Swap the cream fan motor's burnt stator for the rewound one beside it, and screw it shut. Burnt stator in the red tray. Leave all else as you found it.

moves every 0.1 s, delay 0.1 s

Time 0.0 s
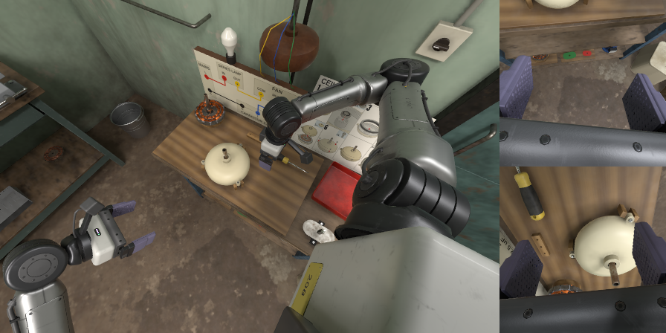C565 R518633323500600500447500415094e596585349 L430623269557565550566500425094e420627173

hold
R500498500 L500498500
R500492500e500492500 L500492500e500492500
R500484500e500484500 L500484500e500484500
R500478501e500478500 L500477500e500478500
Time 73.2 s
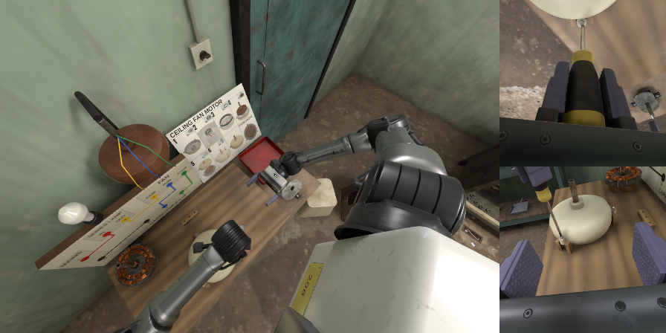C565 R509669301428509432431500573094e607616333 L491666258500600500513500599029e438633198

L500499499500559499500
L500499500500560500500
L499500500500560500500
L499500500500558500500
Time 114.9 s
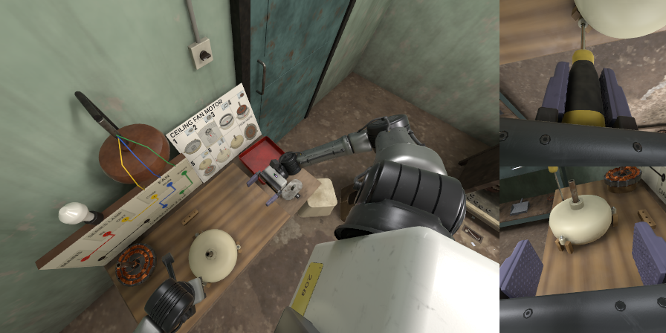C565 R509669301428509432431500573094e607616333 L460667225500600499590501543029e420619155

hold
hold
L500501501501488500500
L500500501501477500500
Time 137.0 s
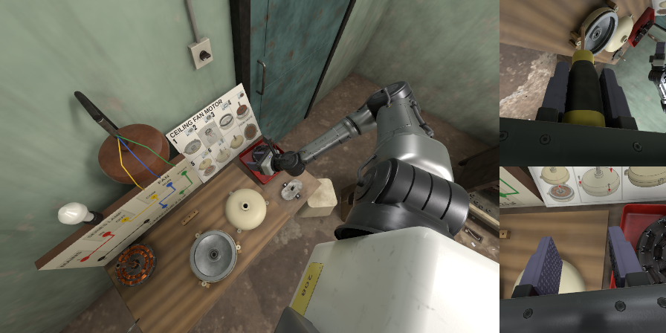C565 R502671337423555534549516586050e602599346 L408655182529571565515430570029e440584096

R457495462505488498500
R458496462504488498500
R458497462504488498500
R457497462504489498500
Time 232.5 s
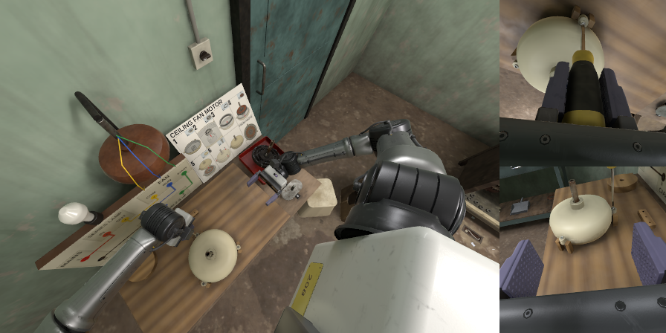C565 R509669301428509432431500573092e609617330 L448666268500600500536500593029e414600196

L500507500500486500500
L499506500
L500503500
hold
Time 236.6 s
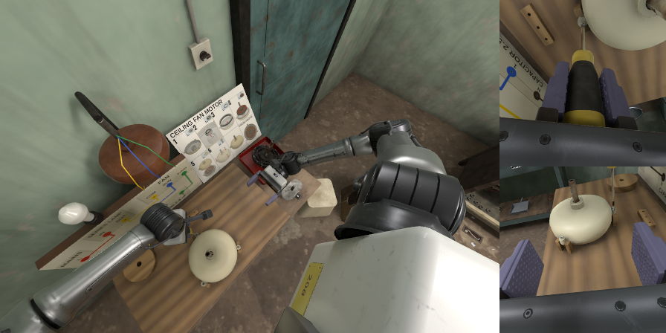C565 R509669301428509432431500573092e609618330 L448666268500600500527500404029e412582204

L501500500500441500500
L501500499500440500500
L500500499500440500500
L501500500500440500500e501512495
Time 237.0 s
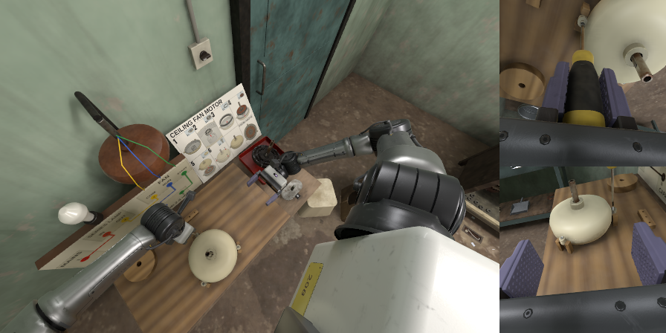C565 R509669301428509432431500573092e609617330 L448666268500600500591500458029e412587202

L501500501500441500500
L501500500500440500500
L500500500500440500500
L500500500500440500500
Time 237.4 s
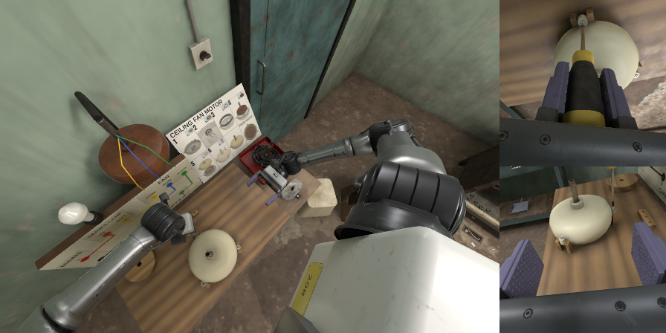C565 R509669301428509432431500573092e609617330 L448666268500600500595500532029e413593199

L500500501500440500500e503513495
L500501501500444501500
L500504501500464500500
L501508500
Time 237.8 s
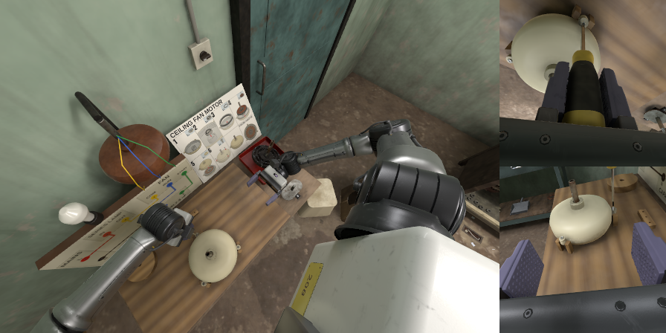C564 R508670301427509433432500574092e609619329 L447667269500600500529500596029e412601198

L500506500500498500500
hold
hold
hold
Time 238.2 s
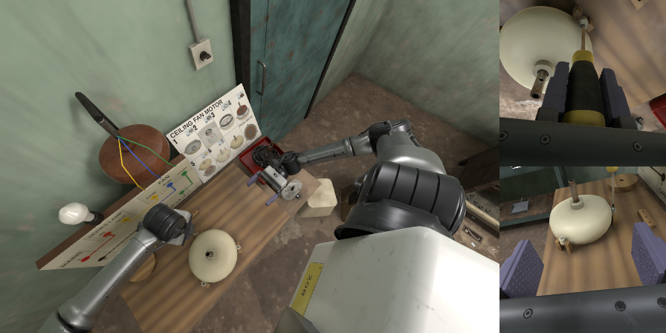C564 R508670301427509433432500574092e609619329 L447669269500600500517500599029e413603198

L500503499500524500500
L500503499500549500500
L500503499500560501500e496484507
L500503499500560501500
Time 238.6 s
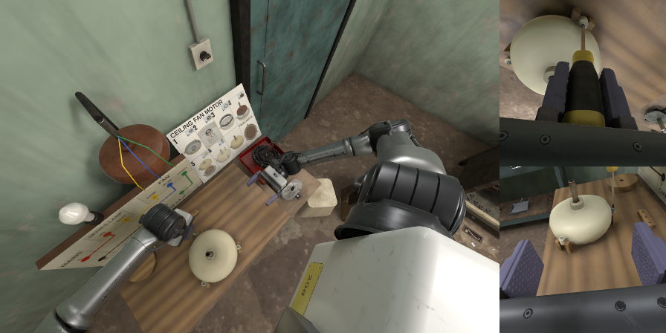C564 R508670301427509433432500574092e609619329 L447669269500600500548500588029e412601198

L500503499500560500500
L500503499500561500500
L500503499500561500500e499485508
L499503499500561500500
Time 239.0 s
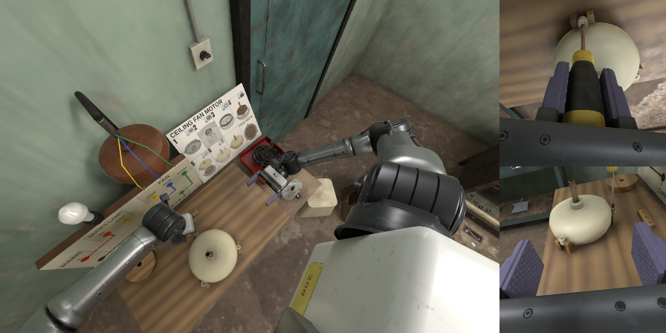C565 R509669301428509432431500573092e609617330 L448667268500600500598500522029e413593200

L499503499500561500500
L500503499500561501500
L500503499500561501500e500485508
L499503500500561500500
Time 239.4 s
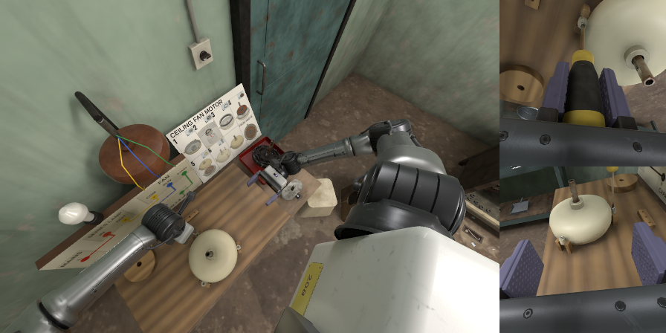C565 R509669301428509432431500573092e609617330 L448667268500600500580500440029e413587203

L499503500500561500500
L500503500500562501500
L500503500500561501500
L500503500500561501500e502489508
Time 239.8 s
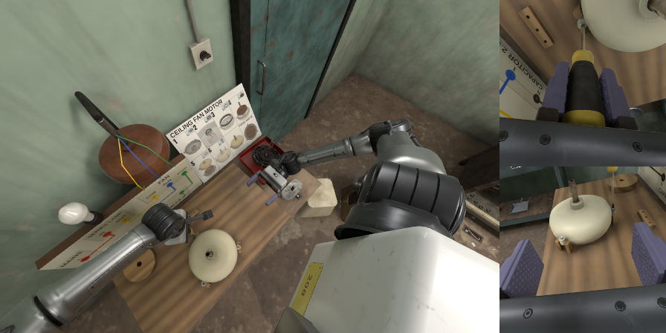C565 R509669301428509432431500573092e609617330 L448667268500600500505500400029e413582206

L500503500500561500500
L500503500500561501500
L500503500500560501500
L500503500500560500500
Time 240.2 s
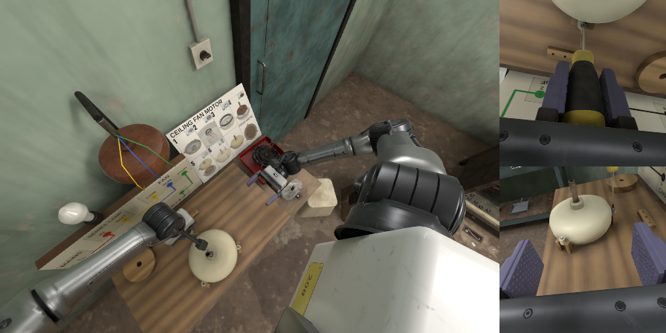C565 R509668301428509432431500573092e609617330 L448667269500600500427500432029e414577209

L500503500500561500500e503492507
L501502499501557501500
L501499499501537501500
L500495500500511500500
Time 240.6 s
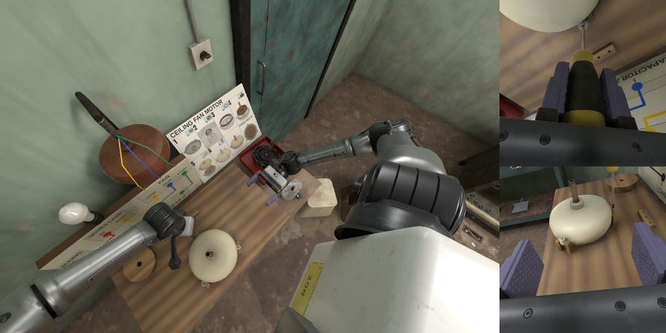C565 R509669301428509432431500573092e609617330 L448668269500600500400500510029e415574211

L499494500500479500500
L498496500500455500500e499501498
L499500499500443500500
L500500500500440500500
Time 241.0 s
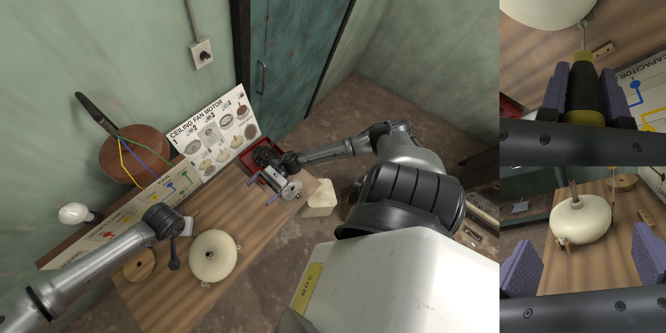C565 R509669301428509432431500573092e609617330 L448666268500600500401500489029e414573210

L500500500500440500500
L500500500500441500500
L499500499500441500500e498507494
L500500499500440500500
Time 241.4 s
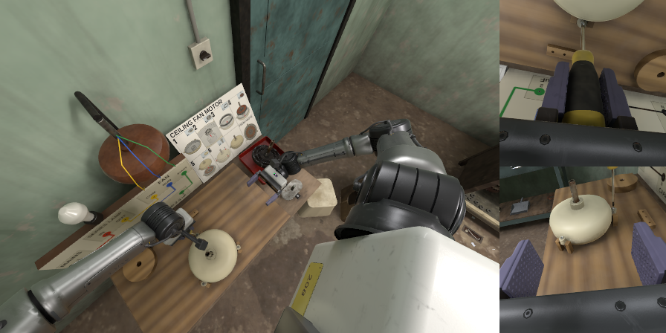C565 R509669301428509432431500573092e609617330 L448666268500600500444500417029e413577208

L500500499501440500500
L500500499501440500500
L500500499500441500500e499509495
L500500500500440500500
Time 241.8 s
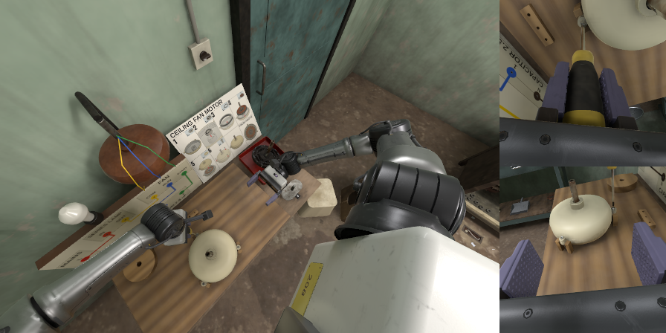C564 R508670301427509433432500574092e609619329 L446668269500600500525500403029e410583206

L501500500500440500500
L501500499500440500500
L501500500500440500500e500511494
L501500500501440500500
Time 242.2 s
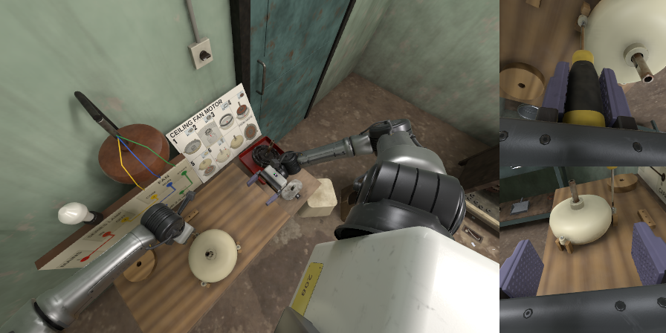C565 R509668301428509432431500573092e609617330 L448666268500600500591500458029e412586202

L501500500500441500500
L501500500500441500500e501512495
L500500501500440500500
L500499501500440500500
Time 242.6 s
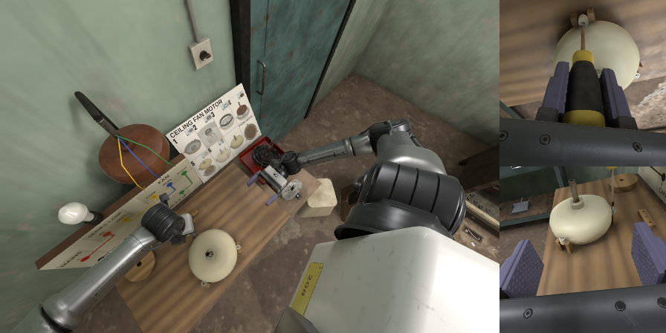C565 R509669301428509432431500573092e609617330 L448666268500600500591500542029e413591200

L500500500500440500500
L500501501500444500500e503513495
L500505501500464500500
L500507501
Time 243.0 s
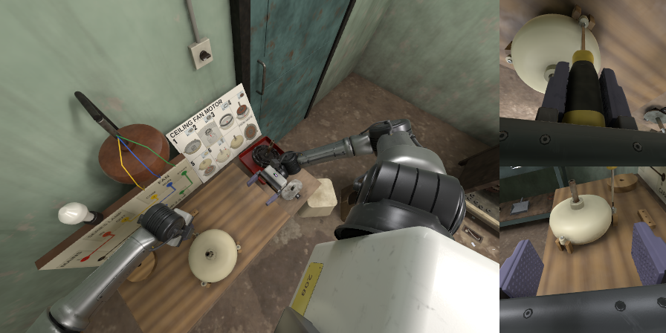C565 R509669301428509432431500573092e609617330 L448666268500600500527500596029e414597197

L501506500500498500500
hold
hold
L500503499500524500500
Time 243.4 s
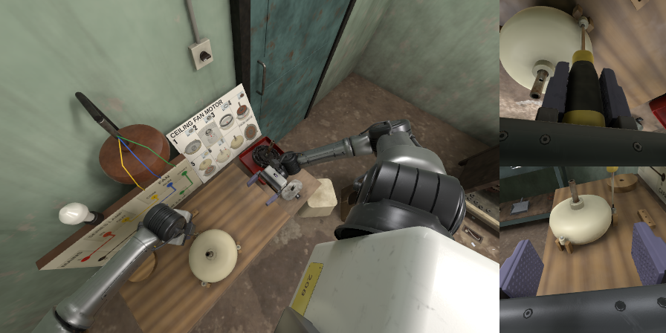C564 R508671301427509433432500574092e609619329 L447669269500600500517500599029e412601199

L500503499500549500500
L500503499500560500500e497485507
L500503498500561501500
L500503498501561500500
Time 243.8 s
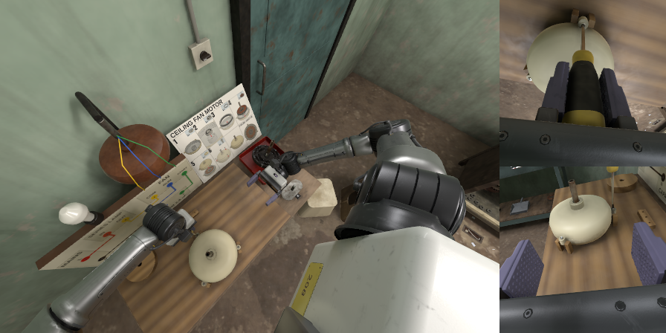C565 R509669301428509432431500573092e609618330 L448668268500600500572500569029e414595199

L500503499500561500500
L500503499500561500500e500486509
L500503499500561501500
L500503499500561501500
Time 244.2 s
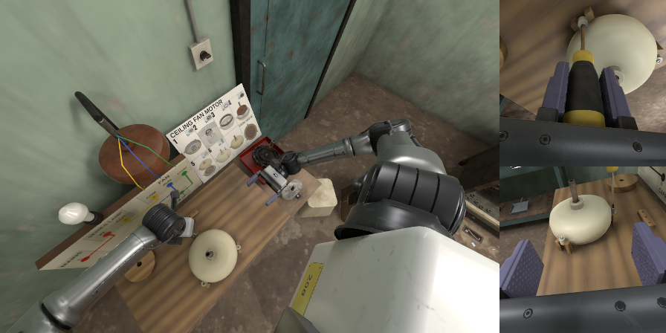C565 R509669301428509432431500573092e609617330 L448668268500600500599500489029e413589202

L499503499500561500500
L499503500500561500500e501488508
L499503500500561500500
L500503500500561501500
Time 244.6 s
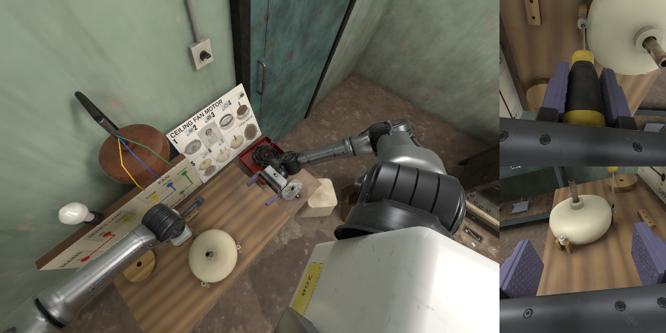C565 R509669301428509432431500573092e609617330 L448668268501600500556500417029e413584204

L500503500500561501500
L500503500500561501500e502488508
L500503500500561500500
L500503500500561500500
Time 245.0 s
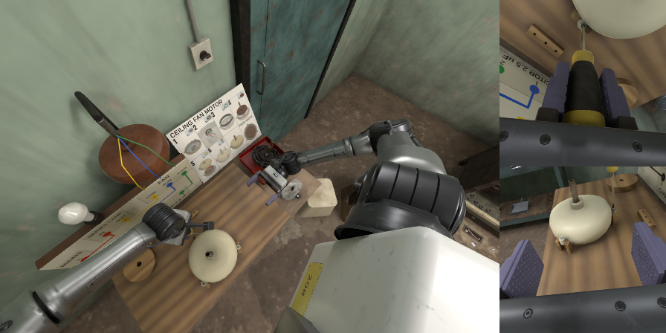C565 R509669301428509432431500573092e609617330 L448668268500600500473500404029e413579207

L500503500500561501500
L500503499500561501500
L500503500500561500500e503492507
L500503500500561500500
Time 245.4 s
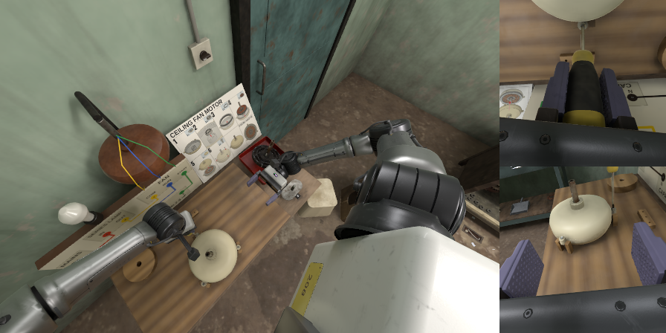C565 R509669301428509432431500573092e609617330 L448668269500600500409500458029e414576210

L501502499500557501500
L501499499501537501500
L500495499500511500500
L499494500500479500500e499495499
